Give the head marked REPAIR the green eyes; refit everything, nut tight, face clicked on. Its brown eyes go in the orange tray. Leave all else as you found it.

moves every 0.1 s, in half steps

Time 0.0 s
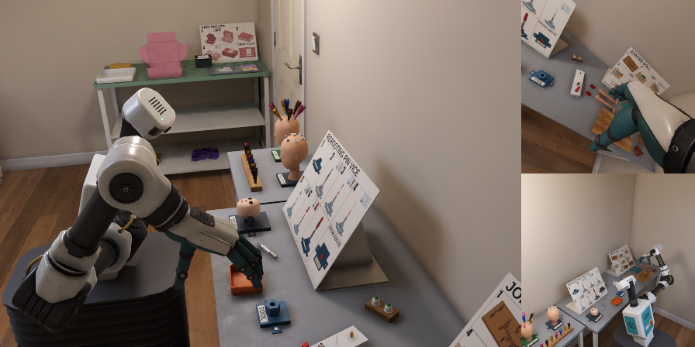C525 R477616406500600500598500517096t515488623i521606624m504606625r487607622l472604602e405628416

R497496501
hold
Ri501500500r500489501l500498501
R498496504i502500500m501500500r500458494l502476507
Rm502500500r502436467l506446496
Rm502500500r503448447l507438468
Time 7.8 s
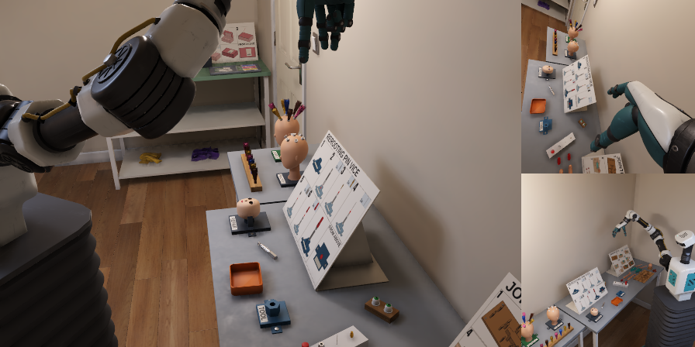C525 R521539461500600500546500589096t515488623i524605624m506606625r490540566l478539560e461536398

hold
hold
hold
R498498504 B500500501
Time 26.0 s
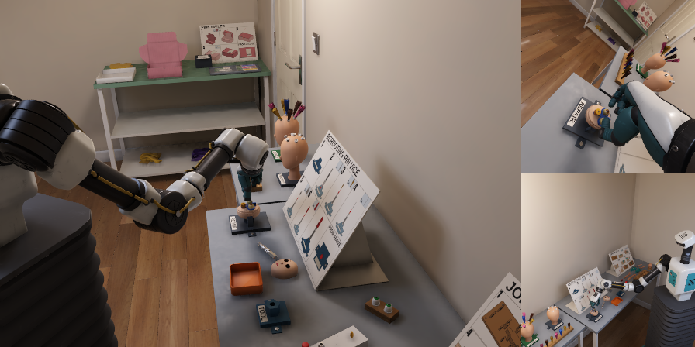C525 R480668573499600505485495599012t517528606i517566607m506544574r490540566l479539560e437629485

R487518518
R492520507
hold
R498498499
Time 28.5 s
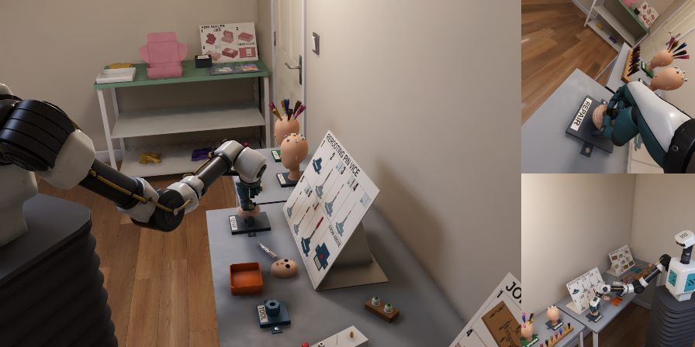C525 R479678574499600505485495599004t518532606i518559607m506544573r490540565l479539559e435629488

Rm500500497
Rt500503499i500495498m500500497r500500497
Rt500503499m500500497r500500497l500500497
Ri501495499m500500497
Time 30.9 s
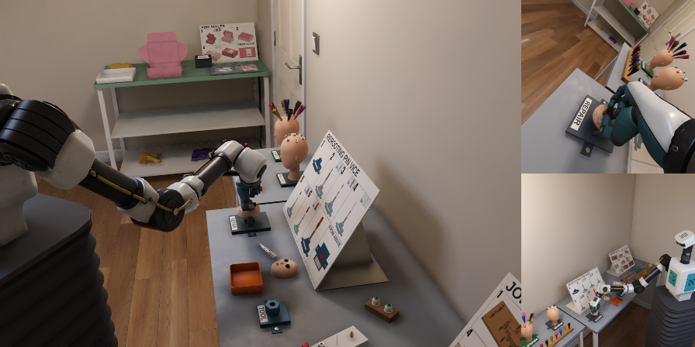C525 R479678574499600505485495599007t519532606i518563608m506545567r490541560l478540555e435628488

Rt500505499i501492499r500500501
Rt500508498i501491498l500500501
Rt498507498i501492498
Rm500500501r500500501
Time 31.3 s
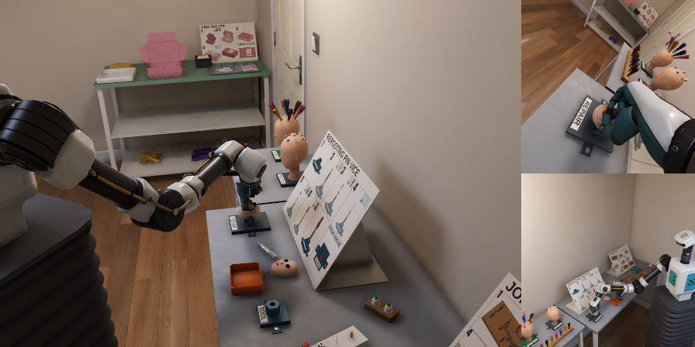C525 R479678574499600505485495599003t519534606i518559608m506545568r490541561l478540556e435628488

Ri502494497
Rt498507497i503493497
Rt497507497i503493497
Rt497508497i503493497
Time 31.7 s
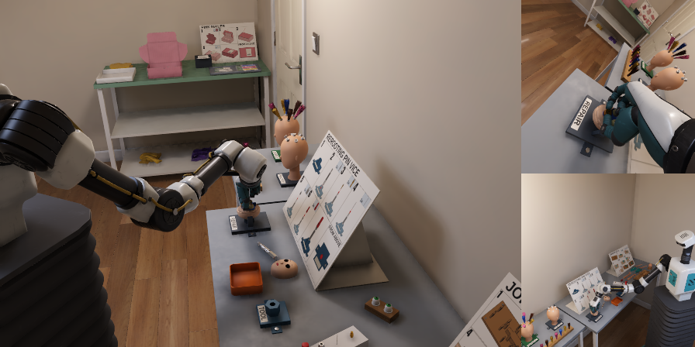C525 R479678574499600505485495599002t516534606i521558608m506545569r490541562l478540556e435628488

Rt497508497i502492497l501500501
Rt498508498
Rt499508498
Rt497501500i502499500
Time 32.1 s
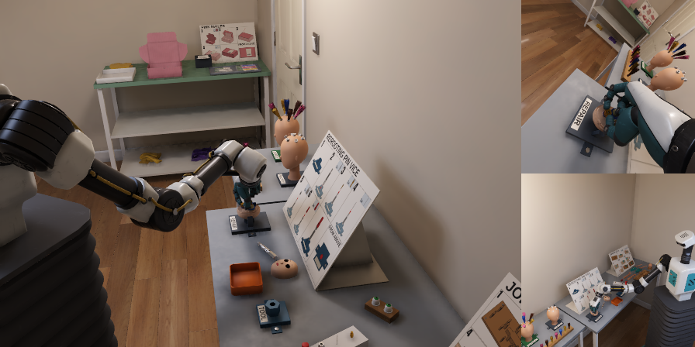C525 R479678574499600505485495599000t511536606i526556609m506545569r490541562l479540557e435628488

Rt496499500i503502500
Ri503503499
Rt500497499i500504499
Rt504497500i495505500
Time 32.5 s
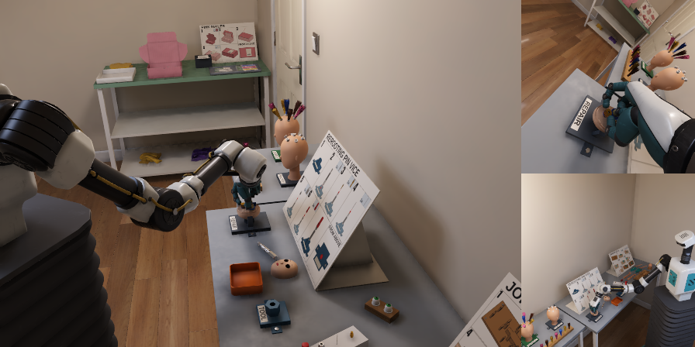C525 R479678574499600505485495599001t509535606i528559608m506545569r490541562l479540557e435628488

Rt508496499i491505500
Rt510497500i491503500
Rt506500500i494499500
Rt503504500i498494499
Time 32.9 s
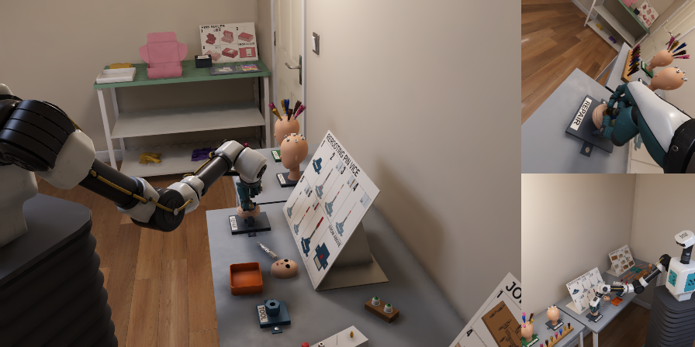C525 R479678574499600505485495599007t519531605i518563608m506545569r490541562l479540557e435628488

Rt501507498i501491498
Rt499507498i502491498
hold
Rt498506498
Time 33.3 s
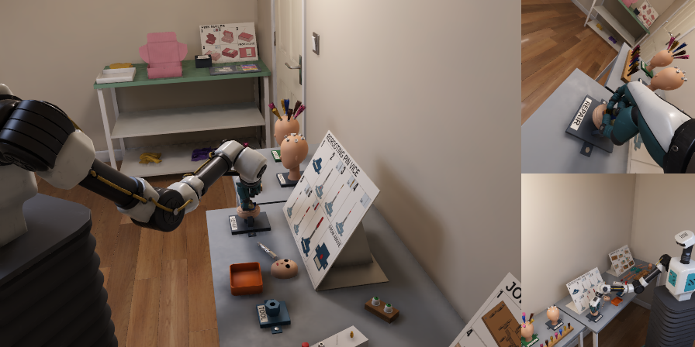C525 R479678574499600505485495599002t518534606i519558608m506545569r490541562l479540557e435628488

Rt498506498i502494497
Rt497507497
Rt497507497i503493497
Rt497508497
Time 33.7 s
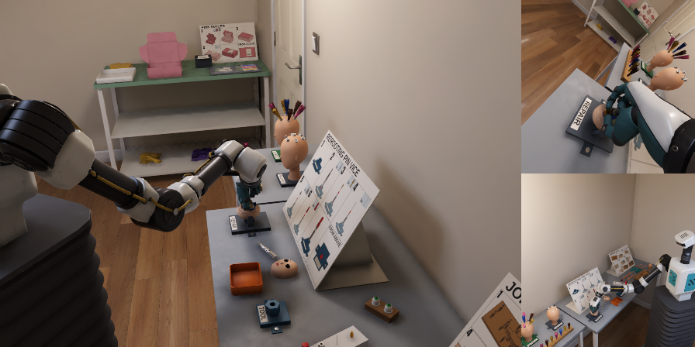C525 R479678574499600505485495599002t515535606i522558609m506545569r490541562l479540557e435628488

Ri502492497
Rt499508498
Rt498502500i502498500
Rt497499500i502501500
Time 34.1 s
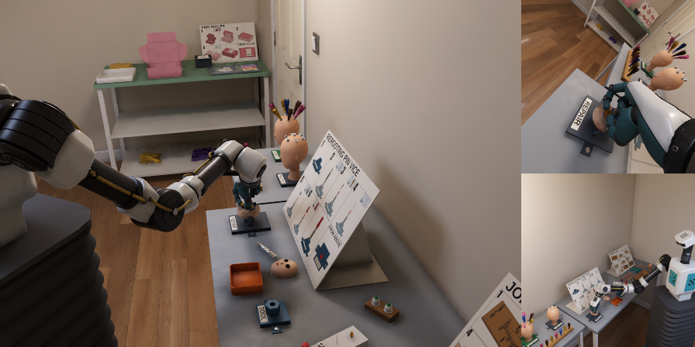C525 R479678574499600505485495599000t510536606i526556608m506545569r490541562l479540557e435628488

Rt497498500i503503500
Rt498498499i501504499
Rt503497500i497505500
Rt507496500i492505500
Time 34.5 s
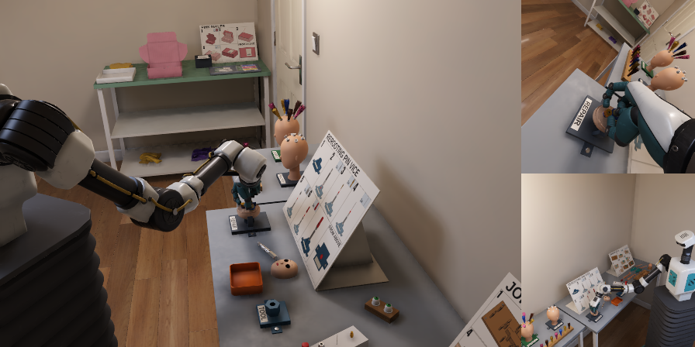C525 R479678574499600505485495599002t509535605i528560608m506545569r490541562l479540557e435629488

Rt510496500i490504500
Rt508499500i493500500
Rt504502499i497496499
Rt501506499i500492498
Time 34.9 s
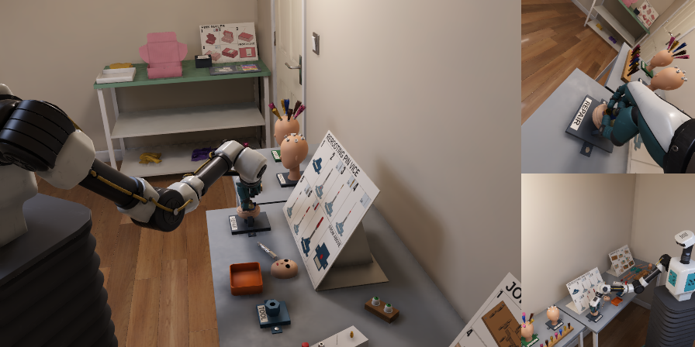C525 R479678574499600505485495599006t519532606i518562608m506545569r490541562l479540557e435628488

Rt500508498i501491497
Rt498506499
Rt498506498
Rt498506498i502494498
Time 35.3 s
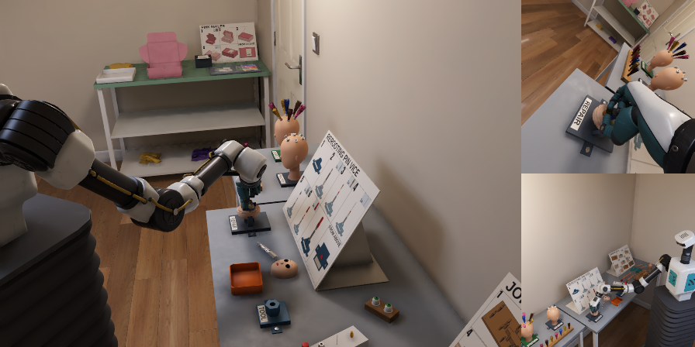C525 R479678574499600505485495599002t518534606i518559608m506545569r490541562l479540557e435628488

Rt498506497i503493497
Rt497507497i503493497
Ri503493497
Rt498508497i502492497
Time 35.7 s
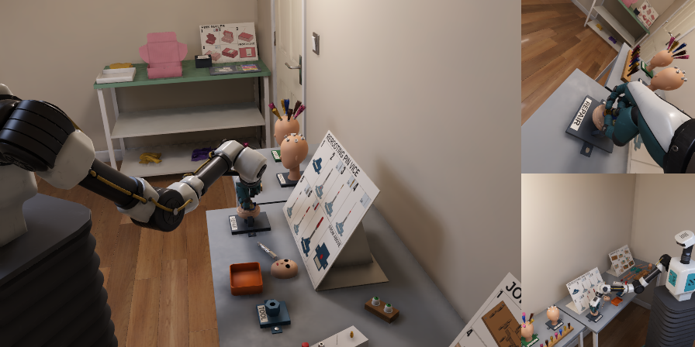C525 R479678574499600505485495599002t514534606i522558608m506545569r490541562l479540557e435628488

Rt498509497
hold
Rt497501500i502500500
Rt496498500i503503500
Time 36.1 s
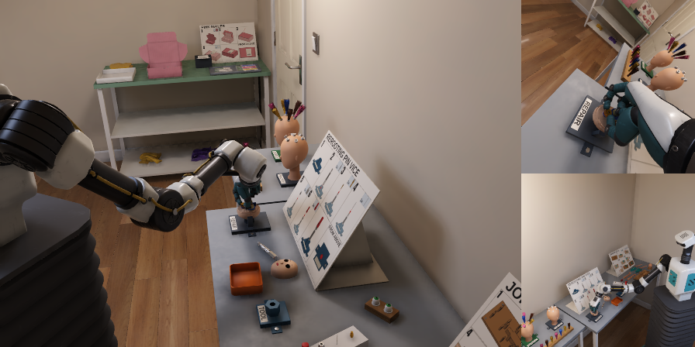C525 R479678574499600505485495599000t510536606i526556608m506545569r490541562l479540557e435629488

Ri503503500
Rt501497500i499504500
Rt506496500i495505500
Rt510496500i491504500
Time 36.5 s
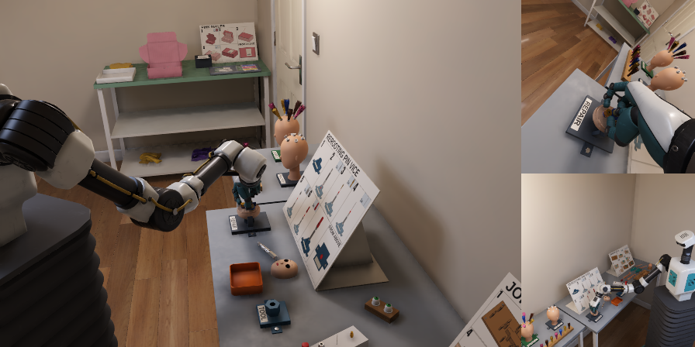C525 R479678574499600505485495599004t510534606i526561608m506545569r490541562l479540557e435628488

Rt509498500i491502500
Rt506501499i495498499
Rt502505499i499494498
Rt500507498i501491498
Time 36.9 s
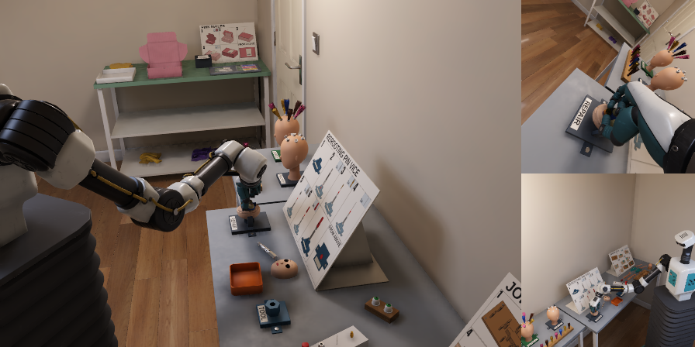C525 R479678574499600505485495599005t519533605i518561607m506545569r490541562l479540557e435629487

Rt498507498i501492498
hold
Rt498506498i502494497
Rt498506498i502494497
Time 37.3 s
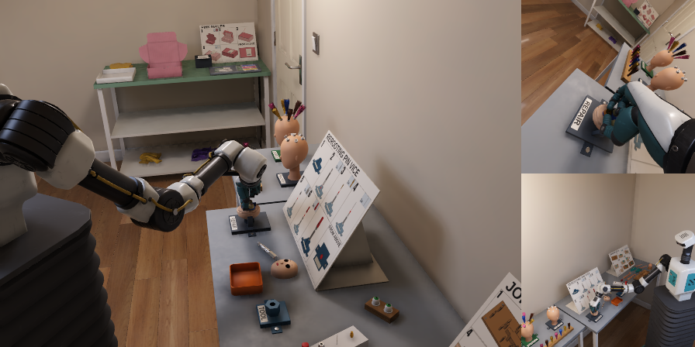C525 R479678574499600505485495599002t517534606i519558608m506545569r490541562l479540557e435629488

Rt498507498i503493497
Rt498507497i503493497
Rt498508497
Rt498508497i501492497
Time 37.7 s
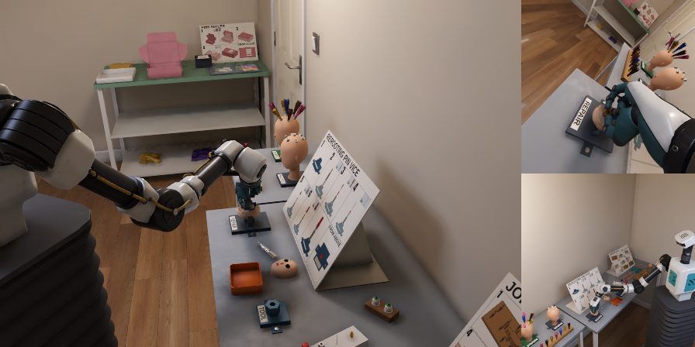C525 R479678574499600505485495599001t514535606i524558608m506545569r490541562l479540557e435628488

hold
Rt497502500i502498500
Rt496499500i503501500
Rt496498500i503503500
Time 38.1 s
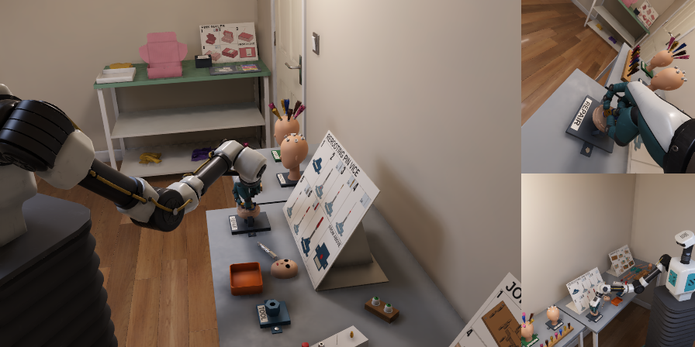C525 R479678574499600505485495599000t509536606i527556608m506545569r490541562l479540557e435628488

Rt499498500i501504500
Rt504497500i496505500
Rt508496500i492505500
Rt510497500i490503500
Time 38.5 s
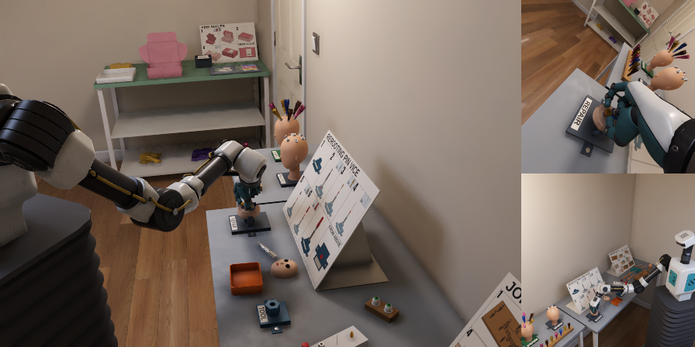C525 R479678574499600505485495599005t512533606i524562608m506545569r490541562l479540557e435628488

Rt507499500i494500500
Rt503503499i497495499
Rt501506498i501491498
Rt500508498i501491498
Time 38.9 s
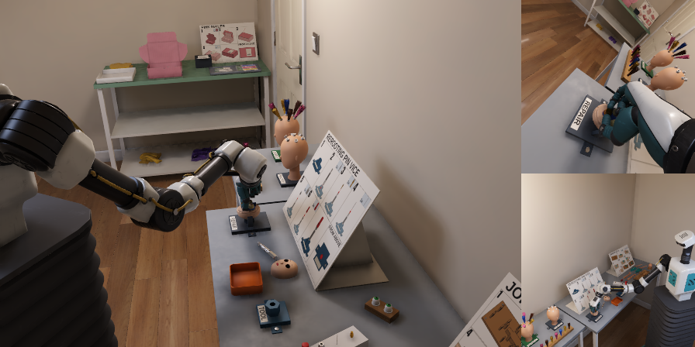C525 R479678574499600505485495599004t519533605i518559608m506545569r490541562l479540557e435629487

Rt499506498
Rt498506498i501494497
Ri502494497
Rt497507498i503493497
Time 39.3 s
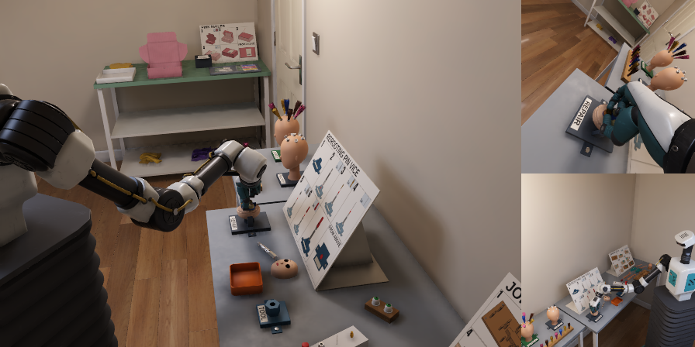C525 R479678574499600505485495599002t517534606i519558608m506545569r490541562l479540557e435628488

Ri503493497
Rt497508498i503493497
Rt498508497i502492497
Rt499508497
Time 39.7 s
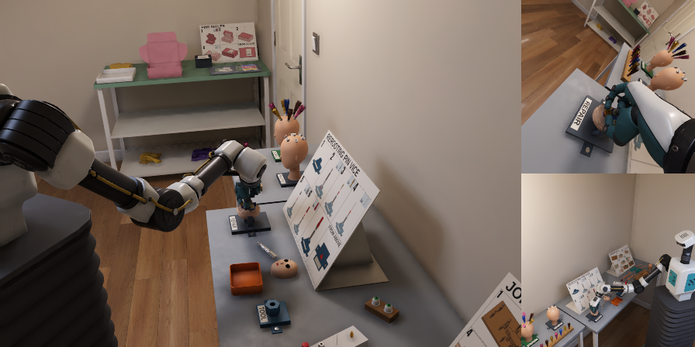C525 R479678574499600505485495599000t512535606i524557609m506545569r490541562l479540557e435628488

Rt500508497
Rt497500500i502500500
Rt496498500i503503500
Rt498497500
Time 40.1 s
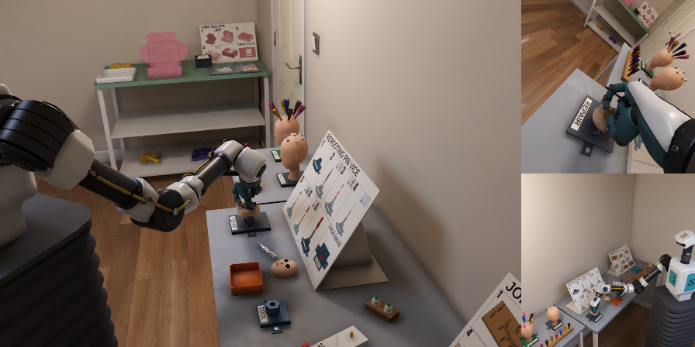C525 R479678574499600505485495599000t509536606i527556609m506545569r490541562l479540557e435628488

Rt502497500i499505500
Rt507496500i494505500
Rt509496500i490504500
Rt509498499i492501499
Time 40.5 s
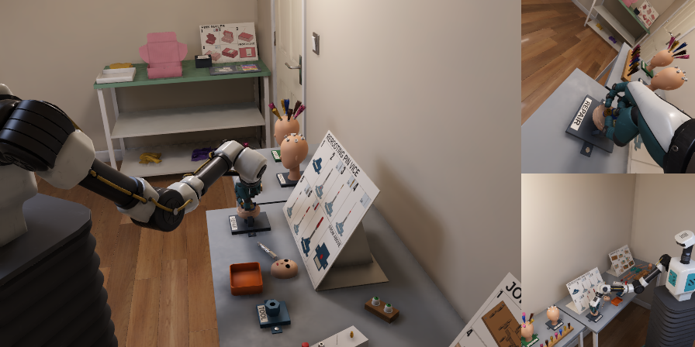C525 R479678574499600505485495599006t515532606i523563609m506545569r490541562l479540557e435628488

Rt505502499i496497498
Rt502505499i500493498
Rt500508499i501491498
Rt499506499
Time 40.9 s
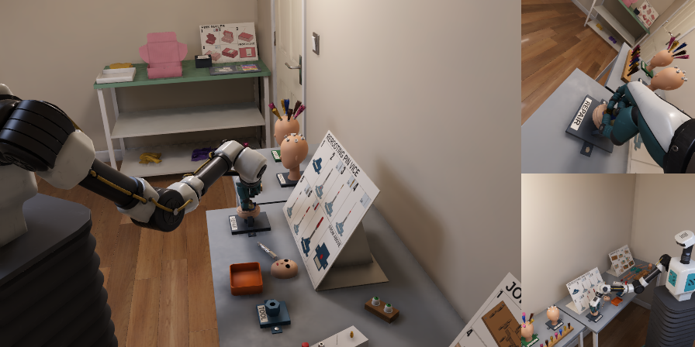C525 R479678574499600505485495599003t519534605i519559607m506545569r490541562l479540557e435629488

Rt498506498i501494498
hold
Rt497506497i502493497
Rt497507497i503493497
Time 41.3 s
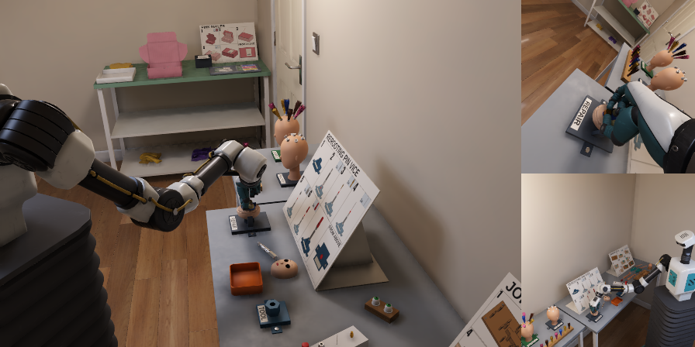C525 R479678574499600505485495599002t517534606i519558608m506545569r490541562l479540557e435628488

Rt496507497i503493497
Rt497508497i502493497
Rt498509497i501492497
hold
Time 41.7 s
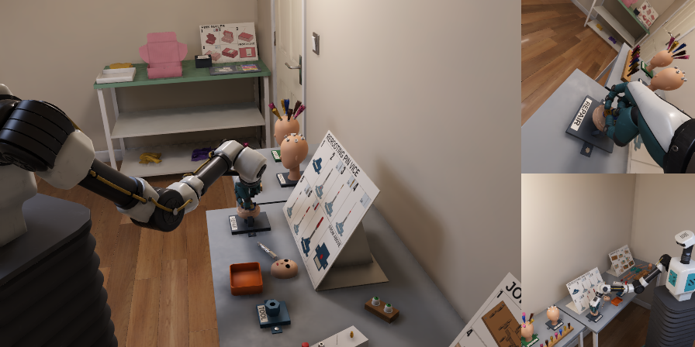C525 R479678574499600505485495599000t512535606i524557608m506545569r490541562l479540557e435628488

Rt497501500i502499500
Rt496499500i503502500
Rt497498500i503503500
Rt500497500i500504500
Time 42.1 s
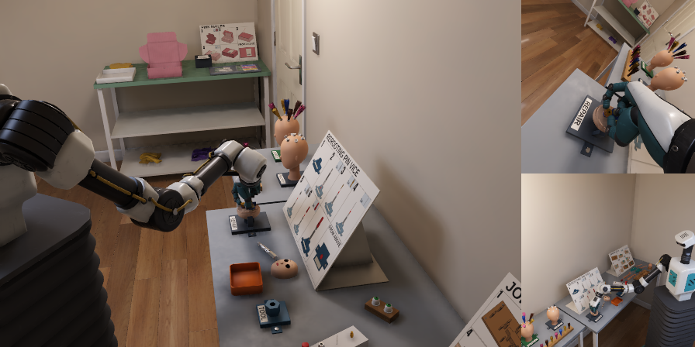C525 R479678574499600505485495599000t509536606i528557608m506545569r490541562l479540557e435628488

Rt505496500i495505500
Rt509496500i491505500
Rt510497500i491503500
Rt506500500i494499500
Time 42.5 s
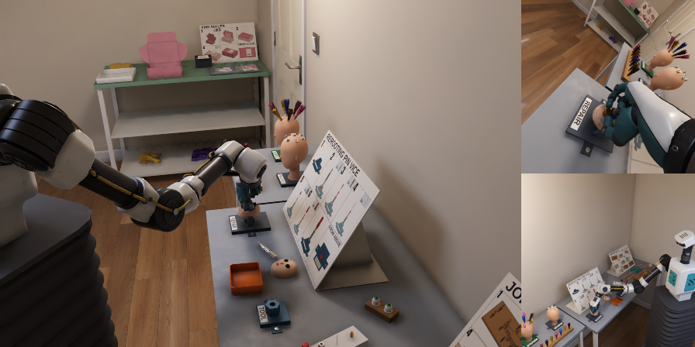C525 R479678574499600505485495599007t517531605i520563608m506545569r490541562l479540557e435628488

Rt502504499i498494499
Rt501507499i501491498
Rt499507498i502491497
hold
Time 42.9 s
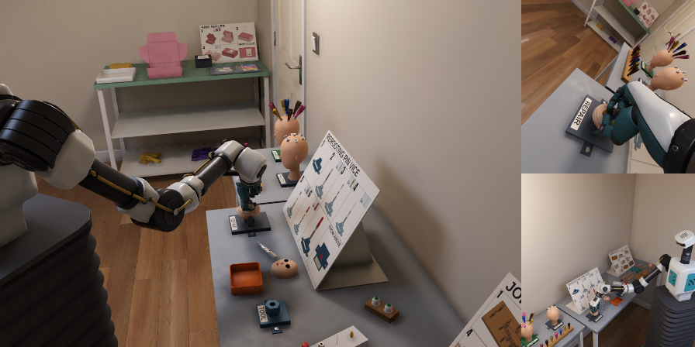C525 R479678574499600505485495599003t519534606i519559608m506545569r490541562l479540557e435628487

Rt498506498
Rt498506498i502494497
Rt497507498i502493497
Ri503493497
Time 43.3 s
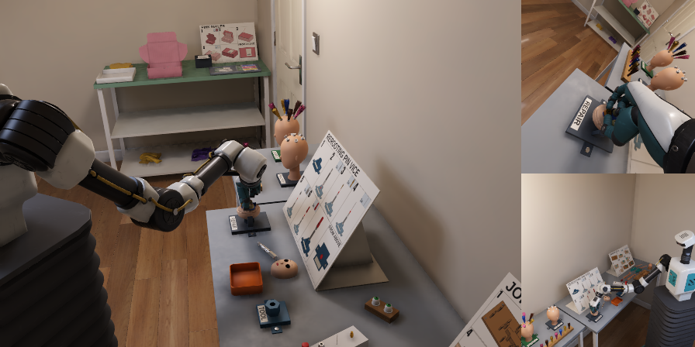C525 R479678574499600505485495599002t515534606i521558608m506545569r490541562l479540557e435628488

Rt498508497
Rt498508497i501492497
Rt499508497i500492497
Rt497502500i502498500
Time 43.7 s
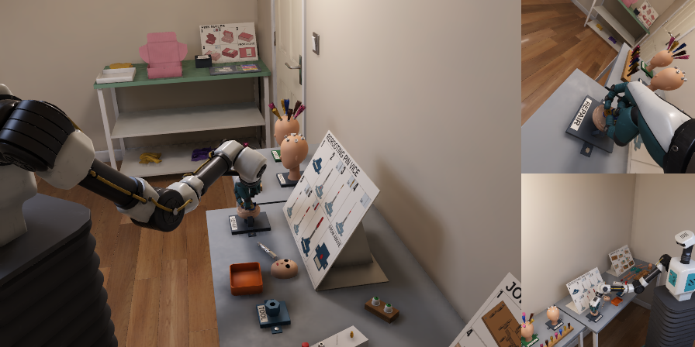C525 R479678574499600505485495599000t511535606i525556608m506545569r490541562l479540557e435628488

Rt497500500i503501500
Rt496498500i503503500
Rt499498499i502504499
Rt503497500i498505500
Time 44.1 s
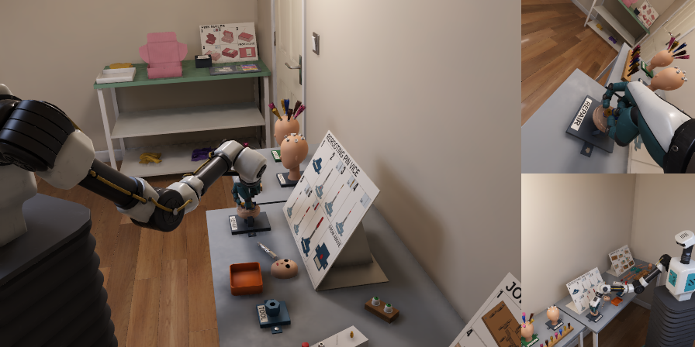C525 R479678574499600505485495599001t509535606i528558608m506545569r490541562l479540557e435629488

Rt507496500i492505500
Rt510497500i490503500
Ri493500500
Rt504502499i497496499
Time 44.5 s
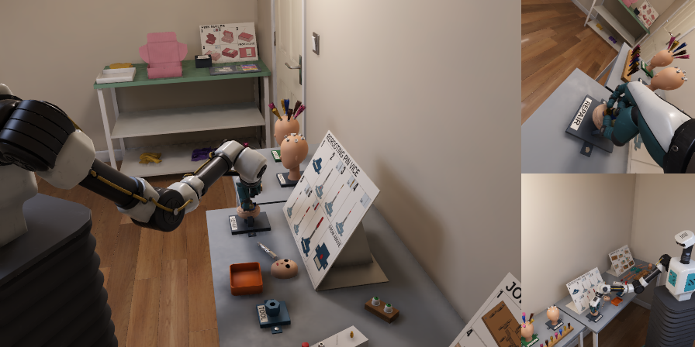C525 R479678574499600505485495599007t517532606i520563608m506545569r490541562l479540557e435628488

Rt501506499i500492498
Rt500508498i501491497
Rt499506499
hold
Rt498506498i502493498
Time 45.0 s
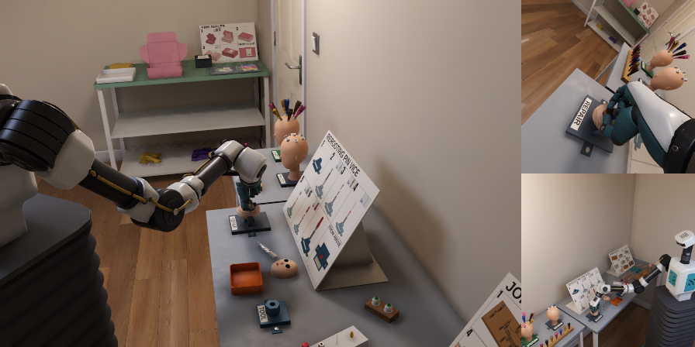C525 R479678574499600505485495599002t518534606i518559608m506545569r490541562l479540557e435628488

Rt498506497i503493497
Rt497507497i503493497
Rt497508497i503493497
Ri502492497
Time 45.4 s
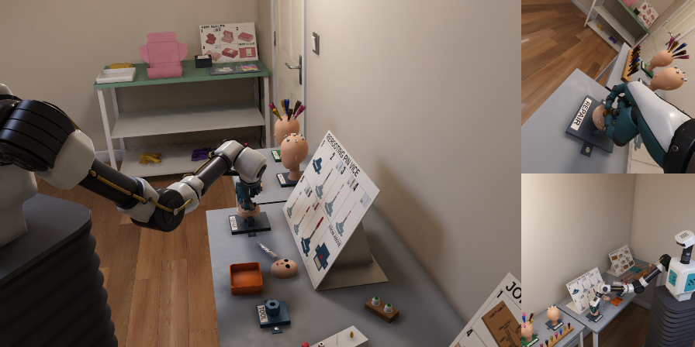C525 R479678574499600505485495599001t513535606i524557608m506545569r490541562l479540557e435628488

Rt499508497
Ri499493497
Rt497501500i501500500
Rt496499500i503503500
